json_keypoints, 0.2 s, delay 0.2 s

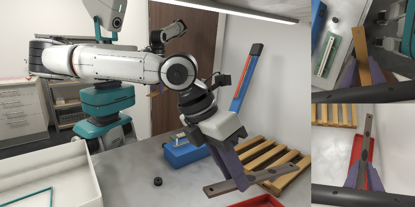R 732 -200 141, 43 23 -87, 79 -56 24, 22. L 289 121 207, 0 0 -100, -99 -17 0, 31. Base. Camera 759 -511 398, -58 75 -31, 79 61 -1
{"right": {"points": [680.3, -228.0, 245.2, 715.5, -188.0, 135.7, 748.8, -211.6, 145.8]}, "left": {"points": [289.6, 121.3, 326.5, 264.2, 116.8, 206.6, 314.4, 125.3, 206.5]}, "base": [0.0, 0.0, 0.000]}

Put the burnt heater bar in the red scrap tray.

{"right": {"points": [679.5, -233.1, 237.7, 717.6, -196.2, 128.8, 743.9, -214.7, 136.7]}, "left": {"points": [289.4, 121.2, 326.7, 268.2, 117.5, 206.8, 310.1, 124.6, 206.7]}, "base": [-0.1, 0.0, 0.000]}
